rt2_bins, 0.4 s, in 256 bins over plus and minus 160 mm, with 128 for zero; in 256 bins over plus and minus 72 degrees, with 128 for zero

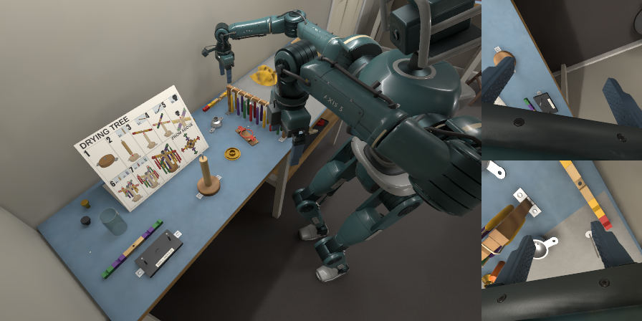R 406 -628 157, 0 0 -100, 19 -98 0, 70. L 409 79 397, 0 0 -100, 0 100 0, 110. Base. Camera 614 477 851, -15 -63 -76, -96 27 -3

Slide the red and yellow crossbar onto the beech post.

0 122 115 86 128 129 158 94 128 128 128 128 128 128 0 128 128 128
